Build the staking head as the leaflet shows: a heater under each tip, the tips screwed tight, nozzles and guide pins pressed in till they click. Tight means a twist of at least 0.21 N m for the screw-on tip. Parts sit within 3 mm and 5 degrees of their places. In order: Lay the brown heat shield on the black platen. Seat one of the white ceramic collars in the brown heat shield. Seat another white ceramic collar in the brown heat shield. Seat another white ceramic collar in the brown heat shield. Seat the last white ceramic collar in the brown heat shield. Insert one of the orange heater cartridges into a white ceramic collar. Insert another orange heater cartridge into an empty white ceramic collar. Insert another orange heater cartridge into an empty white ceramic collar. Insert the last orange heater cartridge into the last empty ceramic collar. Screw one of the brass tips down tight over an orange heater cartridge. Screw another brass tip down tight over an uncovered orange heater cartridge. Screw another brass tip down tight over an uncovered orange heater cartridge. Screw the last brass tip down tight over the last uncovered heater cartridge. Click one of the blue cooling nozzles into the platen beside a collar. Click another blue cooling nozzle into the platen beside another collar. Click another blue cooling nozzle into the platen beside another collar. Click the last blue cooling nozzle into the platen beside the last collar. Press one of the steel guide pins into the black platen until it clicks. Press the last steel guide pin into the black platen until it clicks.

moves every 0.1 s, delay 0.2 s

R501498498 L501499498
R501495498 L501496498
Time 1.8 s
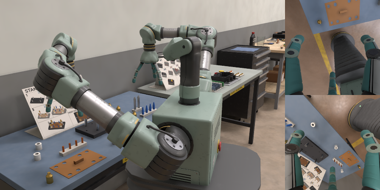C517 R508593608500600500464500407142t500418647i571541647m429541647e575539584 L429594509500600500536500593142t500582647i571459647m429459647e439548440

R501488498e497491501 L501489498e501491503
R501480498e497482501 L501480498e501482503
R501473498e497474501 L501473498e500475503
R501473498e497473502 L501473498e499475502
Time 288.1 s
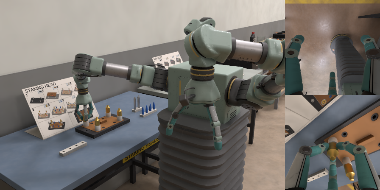C517 R415656639500600500592500460021t500482646i517509645m485510646e432568577 L537584424500600500401500515142t500582647i571459647m429459647e606540433

R502498500501567500500t500524486i474487483m525482480
R502498500501568500500
R502498500500568500500
R502497500500568501500i475487484m525481481
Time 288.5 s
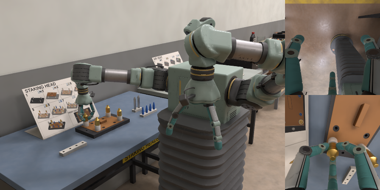C517 R415656639501600501539501408020t500482646i516509645m485510645e431577573 L537584425500600500401500515142t500582647i571459647m429459647e606540433

R502497500500567501500
R502498500500567501500
R501498500500564500500
R501497500500546500500
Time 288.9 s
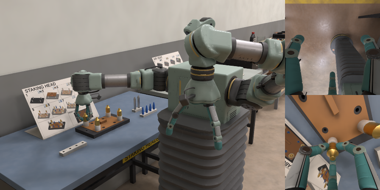C517 R415656639500600501473501404020t500482646i516509645m485510646e431584572 L537584425500600500401500515142t500582647i571459647m429459647e606540433

R501497500500526500500
Rt500521488i477489486m522482483
Rt500517492i483492491m517485489
hold
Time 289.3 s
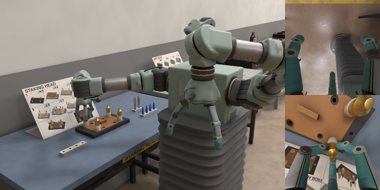C517 R415656639501600500430501429020t500482646i517509645m485510645e431591571 L537584425500600500401500515142t500582647i571459647m429459647e606540433

Rm517484488
R501498500500510500500
R501498500500529500500
R501498500500546500500
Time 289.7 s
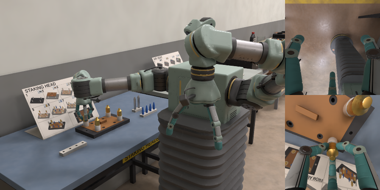C517 R415656639501600500428501431021t500482646i517509645m484509646e431591571 L537584424500600500401500515142t500582647i571459647m429459647e606540433

R501498500500556501500
R501498500500555501500t500519490i481491489m518484486
R501498500500548501500
R501498500500540500500t500518491i483492491m517485488
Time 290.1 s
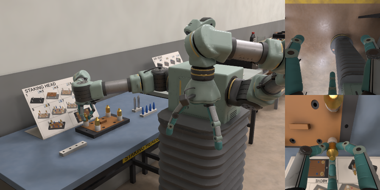C517 R415656639501600500404501471021t500482646i516509645m484509646e432596571 L537584424500600500401500515142t500582647i571459647m429459647e606540433

R502498500500536500500t500519490i482491490m518484487
R502498500500534500500t500521488i479489487m521483484
R502498500500534501500t500520490i481490489m520483486e501508502
R501498501500534501500t500518491i484492491m517484488
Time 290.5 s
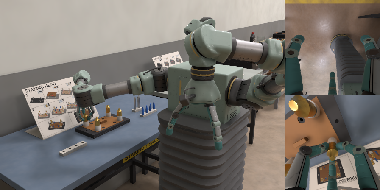C517 R415656639501600500403501523020t500482646i516509645m484509646e433603572 L537584424500600500401500515142t500582647i571459647m429459647e606540433

R501497501500534501500
R501498501500533500500
R501498501500533500500
R502498500500533500500t500519490i482491490m519484487
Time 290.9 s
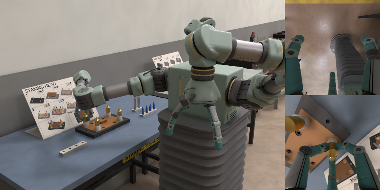C517 R415656639500600500416500554021t500482646i516509645m484508646e433605572 L537584424500600500401500515142t500582647i571459647m429459647e606540433

R502498500500534501500t500521488i480489487m521482484
R502498500500534501500t500523487i477487485m524481482
R502497500500534500500t500518491i484491491m518484488
R502497500500533500500m517484488
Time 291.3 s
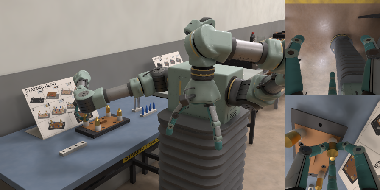C517 R415657639500600500446500584020t500482646i516509644m484508646e434610573 L537584425500600500401500515142t500582647i571459647m429459647e606540433

R502497501500533500500
R502498501500533500500
R502498500500534500500i482491490m519483487
R502497500500534501500t500521489i479490488m521482484
